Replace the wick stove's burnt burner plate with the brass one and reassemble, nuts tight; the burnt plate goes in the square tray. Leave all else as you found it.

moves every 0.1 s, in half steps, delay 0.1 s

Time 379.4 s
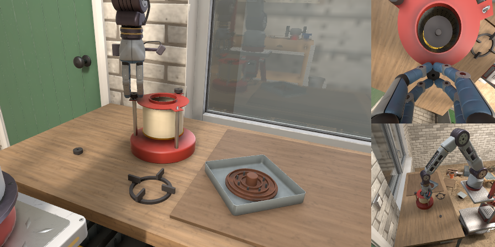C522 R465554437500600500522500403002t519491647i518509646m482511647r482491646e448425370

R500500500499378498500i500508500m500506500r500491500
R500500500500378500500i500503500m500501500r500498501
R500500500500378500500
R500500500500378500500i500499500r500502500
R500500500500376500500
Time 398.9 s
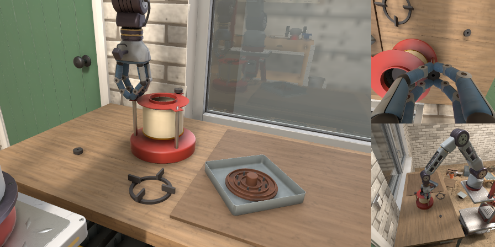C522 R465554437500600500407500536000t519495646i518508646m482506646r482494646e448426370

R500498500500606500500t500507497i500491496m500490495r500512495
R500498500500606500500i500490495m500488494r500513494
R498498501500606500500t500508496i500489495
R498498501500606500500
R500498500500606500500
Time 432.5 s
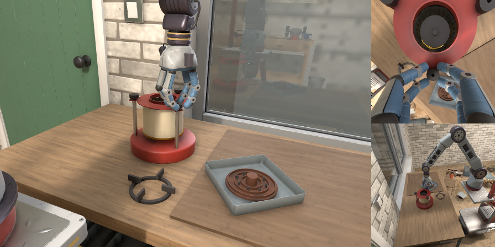C522 R497554418500600500575500566016t519484646i518516646m482516647r482484646e464423361

R500500500500376500500
R500500500500378500500
R500500500500378500500
R500500500500378500500
R500500500499378498500
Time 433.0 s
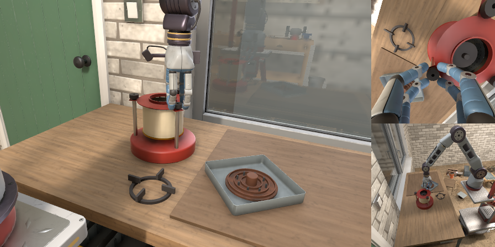C522 R497554418500600500473500596016t519484646i518516646m482516647r482484646e464423361

R500500500499378498500
R500500500500378500500
R500500500500378500500
R500500500500378500500t500503500i500497500m500496499r500503500
R500500500500378500500t500505500i500496500m500494499r500504500
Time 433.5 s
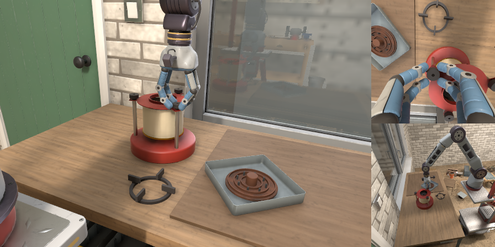C522 R497554418500600500402500517016t519484646i518516646m482516647r482484646e464423361

R500500500500378500500i500496500r500505500
R500500500502376499500t500505500i500496500m500495500r500505500
R500500500502430499500t500505500i500496500m500496500r500505500
R500500500500526500500i500496500m500496500r500505500
R500500500500596500500t500505500i500495500m500495500r500505500
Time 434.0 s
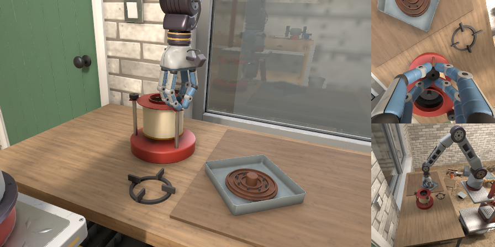C522 R497554418500600500421500438003t519491647i518510646m482509646r482491647e464423361

R500500500500620500500i500495500r500505500
R500500500500624500500t500501500i500498500m500499500r500501500
R500502500498624501500t500504498i500495497m500494497r500506497
R500502500500622503500t500507496i500490495m500489494r500510495
R500500500501622502500t499510495i500488494m500485493r500513493
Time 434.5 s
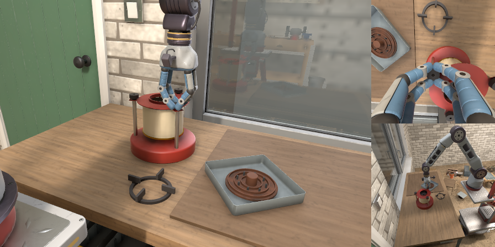C522 R497554418500600500409500541000t519493647i518507646m482507647r482494647e464423361

R500500500500622500500m500487494
R500500500500622500500i500488494m500487494r500513494
R500500500500622500500t500509496m500487494
R500498500500624500500
R500498500500624500500
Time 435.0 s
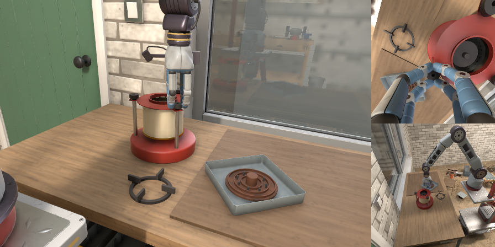C522 R497554418500600500497500600000t519494646i518506646m482506646r482495646e464423361

R500500500501622502500r500512494
R500500500501622502500
R500498500500622500500
R500498500500622500500
R500500500500622500500
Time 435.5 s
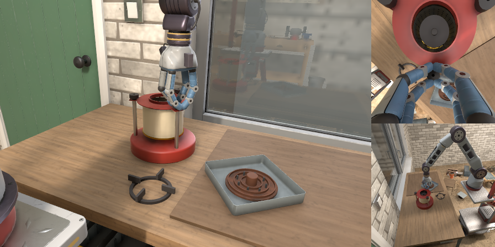C522 R497554418500600500589500546000t519494646i518506646m482506646r482495646e464423361

R500500500500624500500
R500500500500624500500
R500498500501622502500
R500498500501622502500
R500500500500622500500
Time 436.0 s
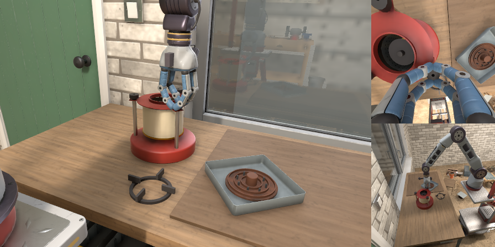C522 R497554418500600500580500440000t519494646i518506646m482506646r482495646e464423361

R500500500500622500500
R500498500500622500500t499504498i500495498m500493497r500505498
R500498500500624500500t500499500i500501500m500501500r500499500
R500500500500570500500t500496500i500505501m500504500r500495501
R500500500500474500500t500493500i500509501m500507500r500491501
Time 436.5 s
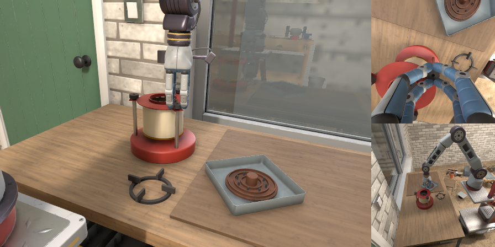C522 R497554418500600500484500401000t519493647i518506646m482508647r482494646e464423361

R500500500500406500500t499490500i500513501m500509500r500488501
R500500500500384500500t499493500i500512500r500488500
R500500500499380498500i500504500m500504500r500495500
R500500500499378498500i500499500m500501500r500499500
R500500500500378500500t500501500r500502500
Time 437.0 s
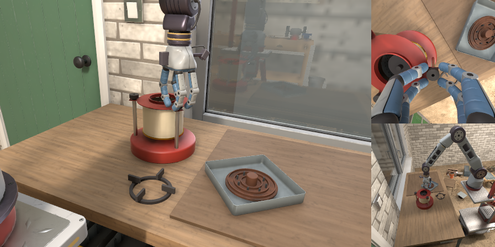C522 R497554418500600500565499424019t518483647i518519646m482517647r482482647e464423361

R500500500500380500500
R500500500500380500500t500503500i500498500m500497500r500503500
R500500500500380500500t500505500i500495500m500495500r500505500
R500500500500380500500m500495500r500505500
R500500500500380500500t500505500i500495500m500495500r500505500
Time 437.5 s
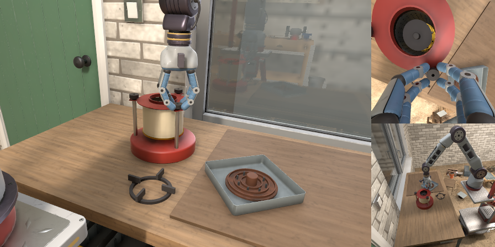C522 R497554418500600500597500524011t518487647i518514647m482514647r482486647e464423361

Rt500505500i500495500m500495500r500505500
R500500500500518500500t500505500i500495500m500495500r500505500
R500500500500582500500t501500500i500495500m500495500r500506500
R500500500500604500500t500499500i500495500m500499500r500506500
R500500500500608500500t500505498i500497498m500494497r500503498
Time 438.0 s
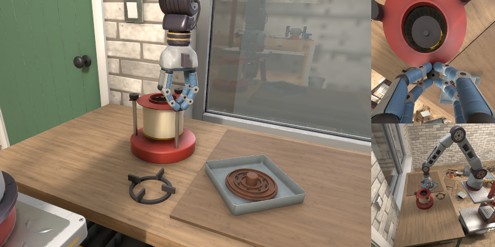C522 R497554418500600500596500528002t519490647i518508647m482509648r482493647e464423361

R500500500500608500500t500509497i500492496m500491496r500508496
R500500500500606500500t500512495i500488493m500485493r500512493
R500500500501606502500
R500500500501584502500i500489495
R500498500500542500500
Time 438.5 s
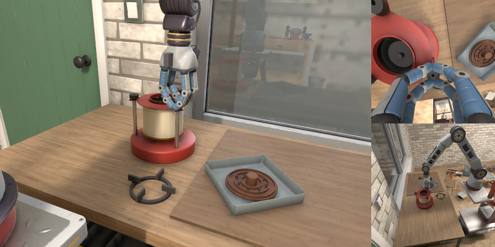C522 R497554418500600500578500437000t519493646i518504645m482508646r482496645e464424361

R500498500499512498500
hold
hold
hold
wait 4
R500498500501540502500
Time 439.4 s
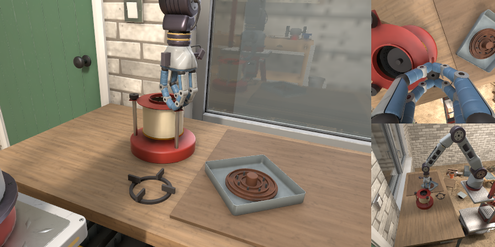C522 R497554418500600500571499430000t519493647i518504645m482508646r482496645e464423361

R500498500501578502500
R500498500500594500500
R500498500500590500500
R500498500500558500500
R500498500500524500500
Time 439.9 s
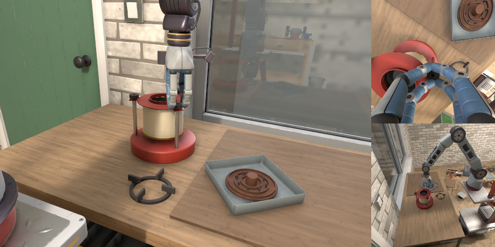C522 R497555418500600500513500401000t519492647i518502645m482509647r482498645e464423361

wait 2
Ri500493496r500507496
Rt500507497i500498498m500490495r500502498
Rt500498499i500507501m500499498r500492501
Rt500493500i500513502m500506499r500486502
R500496500t500493500i500515503m500506500r500484503
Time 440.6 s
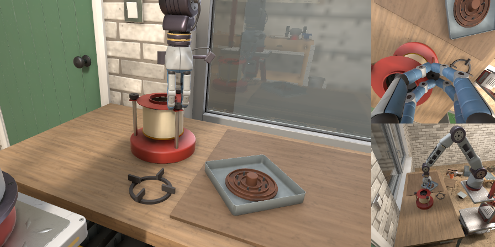C522 R497555418500600500509500400000t519490647i518502644m482511647r482499644e464423361

Ri500518503r500481503
Ri500520504r500479504
Ri500522505m500501500r500477505
R500500500500494500500i500505502r500494502
R500502500500452500500i500497500r500503500
